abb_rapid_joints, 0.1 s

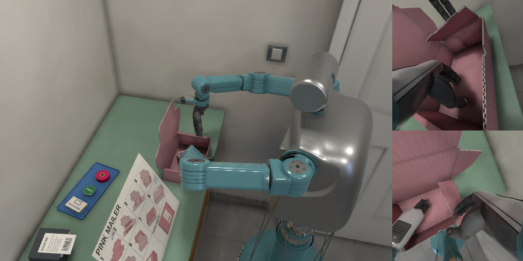R joints 80 14 -66 74 73 -102 109, 515 -34 972, -40 53 -75, 44 -60 -66, 45, tips 15 17 124, 21 76 125, 4 77 125. L joints 98 27 -126 94 48 -26 60, 525 81 837, 0 0 -100, -77 64 0, 45, tips 16 -17 125, 21 -78 125, 4 -77 125. Torso joints 309. Base. Camera 19 1036 2085, 32 -66 -68, -90 -44 1
T_ROB_R: MoveAbsJ [80.1,14.2,-66.0,74.3,72.8,-102.4,108.6], vmax, fine, tool0;
T_ROB_R: g_MoveTo 44.7;
T_ROB_R: Set_thumb [14.9,16.9,124.1];
T_ROB_R: Set_index [20.8,76.4,125.3];
T_ROB_R: Set_middle [4.4,76.7,125.2];
T_ROB_L: MoveAbsJ [98.0,27.0,-126.0,94.4,48.1,-26.5,59.9], vmax, fine, tool0;
T_ROB_L: g_MoveTo 45.0;
T_ROB_L: Set_thumb [15.6,-17.2,124.7];
T_ROB_L: Set_index [21.2,-77.7,125.4];
T_ROB_L: Set_middle [3.8,-76.8,125.2];
Set_torso [308.8];
Set_base [0.0,0.0,0.0];

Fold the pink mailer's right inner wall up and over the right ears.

T_ROB_R: MoveAbsJ [80.7,18.2,-64.6,75.0,74.0,-103.2,105.8], vmax, fine, tool0;
T_ROB_R: g_MoveTo 44.2;
T_ROB_R: Set_thumb [15.6,16.5,124.3];
T_ROB_R: Set_index [21.1,76.1,124.9];
T_ROB_R: Set_middle [4.5,76.9,125.2];
T_ROB_L: MoveAbsJ [95.8,27.1,-125.3,93.6,45.7,-26.7,61.0], vmax, fine, tool0;
T_ROB_L: g_MoveTo 30.1;
T_ROB_L: Set_thumb [17.6,-23.2,124.0];
T_ROB_L: Set_index [21.2,-77.9,126.0];
T_ROB_L: Set_middle [3.8,-77.0,125.3];
Set_torso [307.7];
